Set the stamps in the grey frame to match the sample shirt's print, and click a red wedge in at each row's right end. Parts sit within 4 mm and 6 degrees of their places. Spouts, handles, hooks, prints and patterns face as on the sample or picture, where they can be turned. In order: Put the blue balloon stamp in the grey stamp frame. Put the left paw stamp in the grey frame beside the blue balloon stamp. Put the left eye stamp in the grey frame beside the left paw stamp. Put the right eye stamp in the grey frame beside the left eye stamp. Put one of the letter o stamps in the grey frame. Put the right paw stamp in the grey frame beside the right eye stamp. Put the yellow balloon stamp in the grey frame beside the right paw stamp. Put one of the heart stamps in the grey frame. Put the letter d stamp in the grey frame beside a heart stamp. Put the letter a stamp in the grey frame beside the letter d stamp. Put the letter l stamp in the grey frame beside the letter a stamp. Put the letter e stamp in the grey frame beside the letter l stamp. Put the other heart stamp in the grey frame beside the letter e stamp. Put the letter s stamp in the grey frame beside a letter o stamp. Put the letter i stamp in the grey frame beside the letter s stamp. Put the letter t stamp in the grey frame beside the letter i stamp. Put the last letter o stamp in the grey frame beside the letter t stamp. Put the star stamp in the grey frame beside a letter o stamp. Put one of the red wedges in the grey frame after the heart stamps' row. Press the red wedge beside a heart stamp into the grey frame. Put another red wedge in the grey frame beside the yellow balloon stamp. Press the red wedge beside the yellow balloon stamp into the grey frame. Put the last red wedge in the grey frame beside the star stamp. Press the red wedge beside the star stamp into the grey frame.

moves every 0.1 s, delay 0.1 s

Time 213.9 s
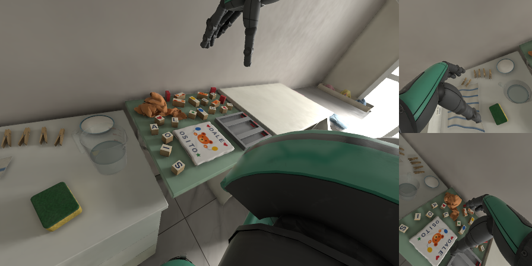C540 R518517342500600499422500563096t515488623i521606624m504606625r487607622l472604602e603505289 L439516298500600499578499437096t515512623i521394624m504394625r487393622l472396602e420491209 E448532

hold
B500498498
B500492491
B499484482
B499475472
B498467464
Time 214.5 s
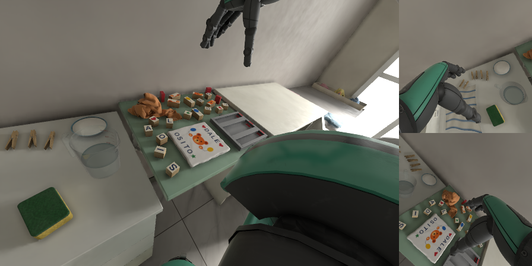C540 R518517342500600500422500563096t515488623i521606624m504606625r487607622l472604602e603505290 L439516298501600499578499437096t515512623i521394624m504394625r487393622l472396602e420491210 E448532

B498459456
B497453449
B496449443
B495445438
L502499500 B495441434
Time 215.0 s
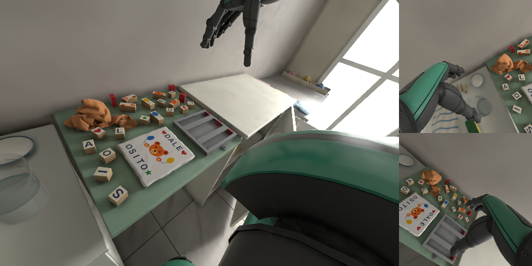C540 R518517342500600499422500563096t515488623i521606624m504606625r487607622l472604602e603505289 L439516298501600499578499437096t515512623i521394624m504394625r487393622l472396602e420491209 E448532

B495439432
B495438431
B495439432
B496441434
B496444438
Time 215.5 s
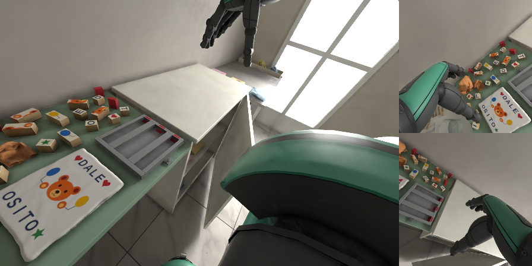C541 R518517342500600499422500563096t515488623i521606624m504606625r487607622l472604602e603505289 L439516298500600499578499437096t515512623i521394624m504394625r487393622l472396602e420491209 E448532

B496448442
B496453448
B497460455
B498466463
B499474471
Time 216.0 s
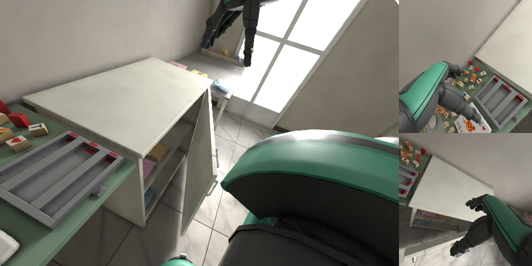C541 R518517342499600499422500563096t515488623i521606624m504606625r487607622l472604602e600505289 L439516298500600499578499437096t515512623i521394624m504394625r487393622l472396602e418491206 E448532

B500482480
B500492490
R498498497
hold
hold
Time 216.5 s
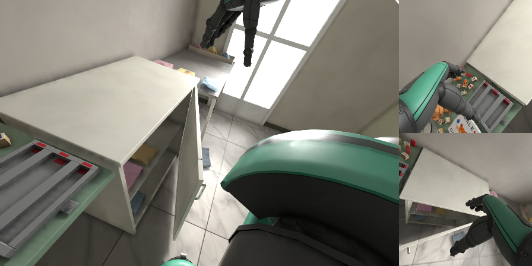C540 R518517342500600499422500563096t515488623i521606624m504606625r487607622l472604602e603505289 L439516298500600499578499437096t515512623i521394624m504394625r487393622l472396602e420491209 E448532

hold
hold
hold
hold
hold
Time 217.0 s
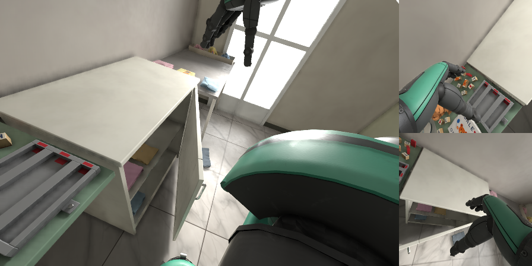C540 R518517342500600499422500563096t515488623i521606624m504606625r487607622l472604602e603505289 L439516298500600499578499437096t515512623i521394624m504394625r487393622l472396602e420491209 E448532

E510499
E533498
E566497
E601495
E630493
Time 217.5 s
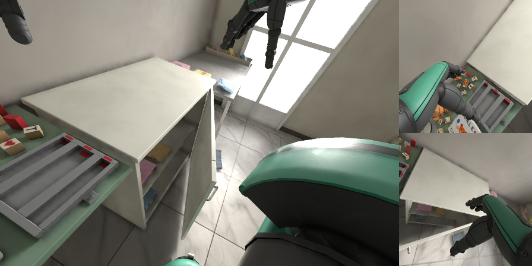C542 R534516338500600499432500573096t515488623i521606624m504606625r487607622l472604602e611504274 L449515306500600499568499427096t515512623i521394624m504394625r487393622l472396602e418490221 E456531

E648492
E655492
E648493
E630493
E600495
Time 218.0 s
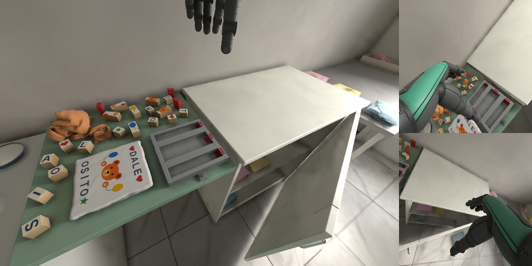C545 R603515281499600500503500600096t515488623i521606624m504606625r487607622l472604602e612503182 L520514318500600499497499400096t515512623i521394624m504394625r487393622l472396602e438489279 E502529

E564497
hold
hold
hold
hold
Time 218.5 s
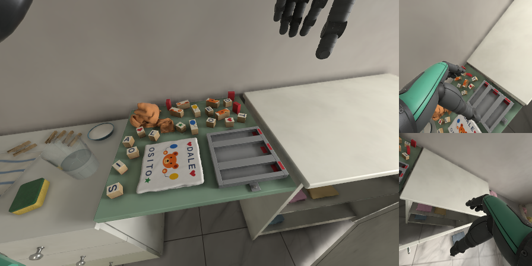C544 R612516258499600500524500597096t515488623i521606624m504606625r487607622l472604602e600504159 L539515311499600499476499403096t515512623i521394624m504394625r487393622l472396602e451490291 E515528

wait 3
Li499500500m500505500r500501500
Li497500500m500529496r500518501l500506503
Li496500500m501554477r501548490l503533506
Li495500500m502554460r502563461l507560489
Lm502533455r502546449l507558461
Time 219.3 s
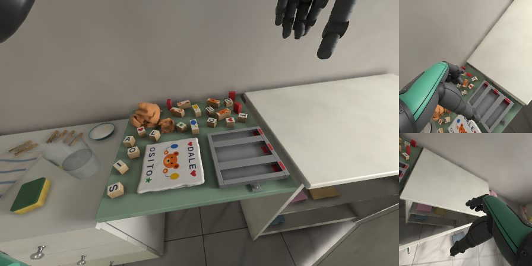C544 R612516258499600500524500597096t515488623i521606624m504606625r487607622l472604602e600504159 L539515311499600499476499403077t515512623i517395624m505445605r488441611l476429608e451490291 E515528

Lm501511470r502520459l502532455
Lr501503482l501507468
Ll501499490
Lr500500495l501499495
Lm500500499
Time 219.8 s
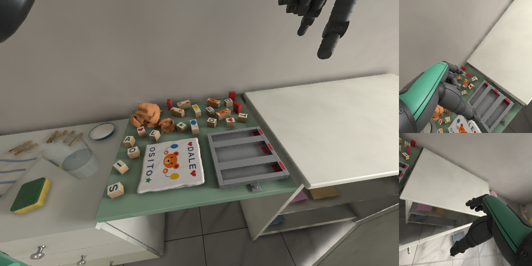C544 R612516258499600500524500597096t515488623i521606624m504606625r487607622l472604602e600504159 L539515311499600499476499403072t515512623i515395624m506456575r490460570l479461562e451490291 E515528

L499502501t500495502i500510502
L496508503t500490502i500516502
L488518509500499500500t500489501i500516501
L477532517500497500500t500488500i500511500
L466542526500495500500t500490500i500504500
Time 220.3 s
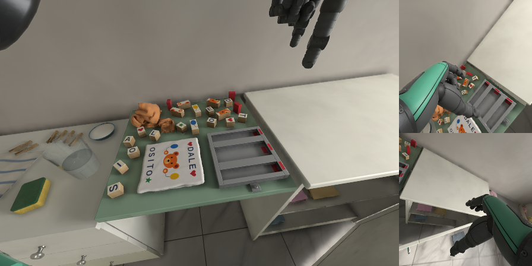C544 R612516258499600500524500597096t515488623i521606624m504606625r487607622l472604602e600504159 L536519313499600499477499403053t515502625i515411626m506456574r490460566l479461559e448491292 E515528

L458548533500494500500t500498500i500504500e459523511
L454548536500492500500t500488500i501514499m500500498r500499498l500500498e456523507
L452548536500491500500t500497500i500501500m500501500r500499500l500501500
L452548536500489500500t500491500i500505500m500500499r500500499l500500499
L452548537500487500500t499502499i499492500m500500501r500500501l500500501
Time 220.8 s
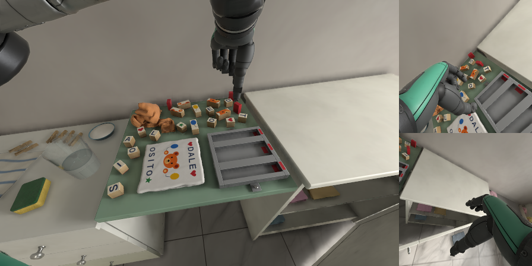C544 R612516258499600500524500597096t515488623i521606624m504606625r487607622l472604602e600504159 L512546332500600499492499400038t515490625i515419626m506457574r490460566l479461559e425506297 E515528

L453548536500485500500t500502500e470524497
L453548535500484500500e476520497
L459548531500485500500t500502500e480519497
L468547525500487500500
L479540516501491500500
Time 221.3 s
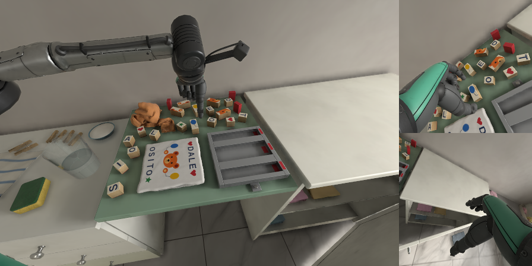C544 R612515258499600500524500597096t515488623i521606624m504606625r487607622l472604602e601504159 L491570348501600499517499401042t515492624i515414625m506456574r490460566l478461559e413517296 E515528

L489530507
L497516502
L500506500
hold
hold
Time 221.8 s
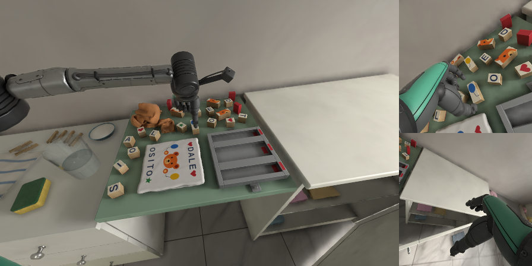C544 R612516258499600500524500597096t515488623i521606624m504606625r487607622l472604602e600504159 L488578350501600499520499402042t515493624i515414625m506456574r490460566l478461559e412521297 E515528

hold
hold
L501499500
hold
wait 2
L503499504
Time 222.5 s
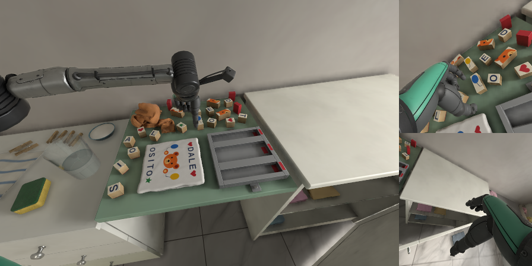C544 R612516258499600500524500597096t515488623i521606624m504606625r487607622l472604602e601504159 L489578350501600500520499402042t515493624i515414625m506456574r490460566l478461559e412521297 E515528

L506499508
L511502514
L512506517
L509509513e515500506
L504508507500499500500e508500503
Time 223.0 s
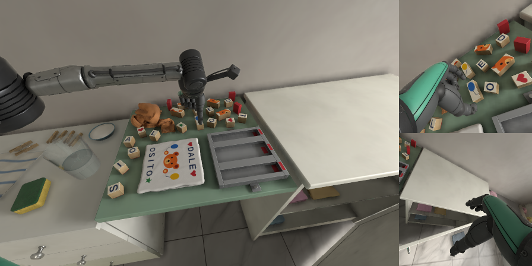C544 R612516258499600500524500597096t515488623i521606624m504606625r487607622l472604602e600504159 L493580355500600499520499402042t515493624i515414625m506456574r490460566l478461559e417521299 E515528

L501504502
L500501500500500500500
hold
hold
L500507499t500497500i500503500
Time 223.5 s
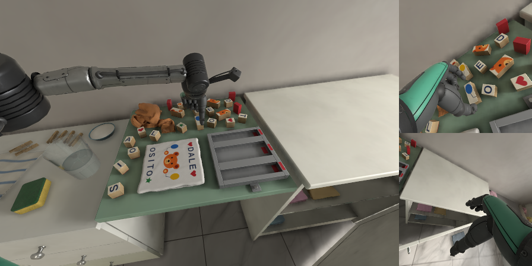C544 R612516258499600500524500597096t515488623i521606624m504606625r487607622l472604602e600504159 L494581356500600499520499402042t515493624i515414625m506456574r490460566l478461559e419522300 E515528

L499513499t500495500i500506500
L499515500500500501500
L500510500t500496500i500505500
L501505500t500497500i500505500
Lt500501500i500501500
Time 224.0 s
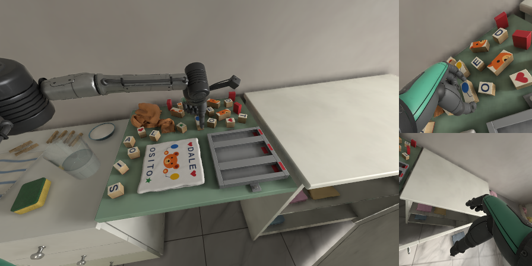C544 R612516258499600500524500597096t515488623i521606624m504606625r487607622l472604602e601504159 L494586356500600499521499402035t515488624i515420625m506456574r490460566l478461559e420524300 E515528

Lt501495500i501506500m500500499r500500499
L500500499t501489499i501511499m500500497r500500497l500500497
L501494496t501485498i501514498l501500497
L503485491m500500497r500500497
L509472478500501500500t501485498i502516498m500500497r500500497l501499498
L515464464500502500500m500500497l501499498e500481497
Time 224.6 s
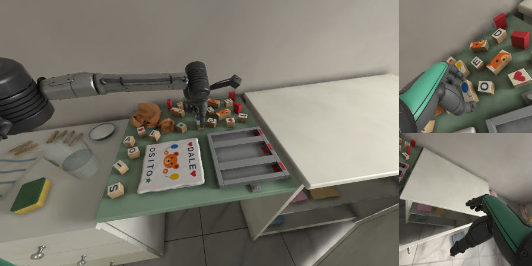C544 R612516258499600500524500597096t515488623i521606624m504606625r487607622l472604602e601504159 L494583354500600499520499402033t515487624i515422625m506456571r490460563l479461557e419522300 E515528

L522470449500503500500m501500497r500500497l500500498e505480498
L525482441500503500500m501500497r500500497l500500498
L526493438499504500500
L524499442499503500500m500500497r500499497l500499498
L519503454499502500500e519495504
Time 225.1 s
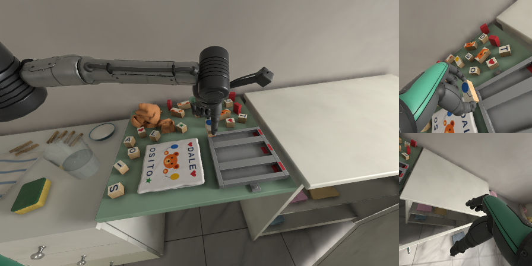C544 R612516258499600500524500597096t515488623i521606624m504606625r487607622l472604602e601504159 L505573328500600500515500401033t515487624i515422625m507456566r490460559l479460553e424516300 E515528

L513506468
L507508484499501500500m500499498r499499499l500499499
L503509493
L500506499
Lr500499499l500500499
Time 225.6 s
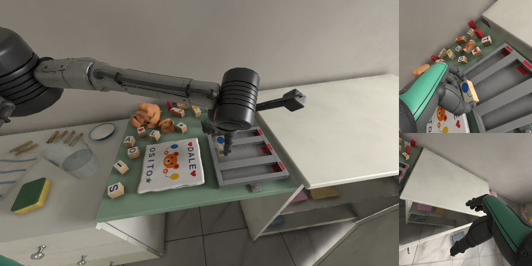C544 R612516258499600500524500597096t515488623i521606624m504606625r487607622l472604602e600504159 L510576317500600499513499401033t515487624i515422625m507455563r490458557l478458552e429516301 E515528

hold
hold
L501504499503500503500
L501509499505501505500
L501512499
L500511500501500502500
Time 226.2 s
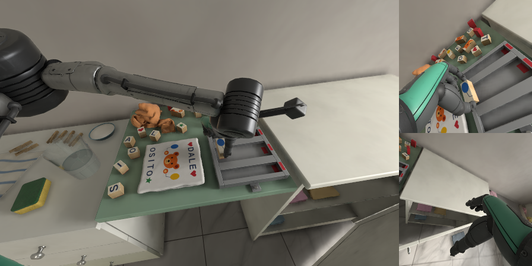C544 R612516258499600500524500597096t515488623i521606624m504606625r487607622l472604602e600504159 L510579317496600503512504401033t515487624i515422625m507455563r490458556l478458551e432517302 E515528

L500510500
L500509500
L499507500
L499506499
L498504499
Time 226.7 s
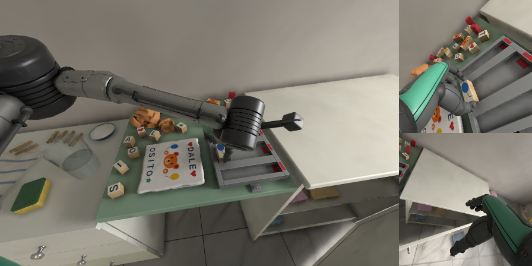C544 R612516258499600500524500597096t515488623i521606624m504606625r487607622l472604602e600504159 L510583317495600503513504401033t515487624i515422625m507455563r490458556l478458551e432518303 E515528

L498502499
hold
hold
L500500500
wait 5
L499501500
hold
hold
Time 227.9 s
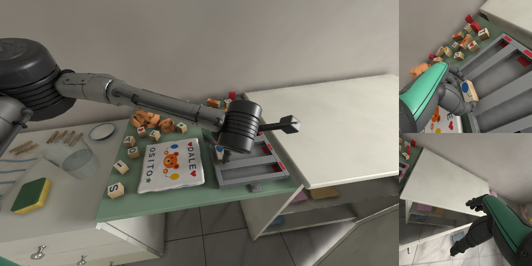C544 R612516258499600500524500597096t515488623i521606624m504606625r487607622l472604602e600504159 L509584317495600503513504401033t515487624i515422625m507455563r490458556l478458551e432519303 E515528

hold
L501500500t501492499i500508499
Lt500501500i500501500
Li500499500
Lt500501500i500498500
Lt500502500i500498500
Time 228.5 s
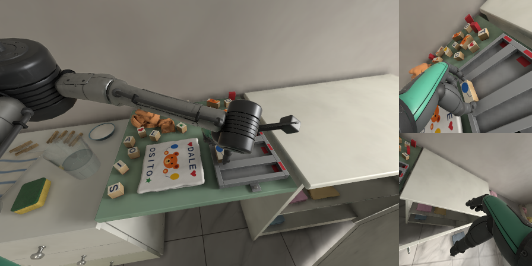C544 R612516258499600500524500597096t515488623i521606624m504606625r487607622l472604602e601504159 L509584317495600503513504401036t515489624i515420625m507455563r490458556l478458551e432519303 E515528

L500498500t500503500i500497500
L500492500t500506500i500494500m500501504r500500503l500501503
L499485502500501500500t500504500m500501506r500501504
L495481510500505502500t500502500r500503504l501502506e488489496
L490481520500511504500m500500506r500501505l501500504e482487493
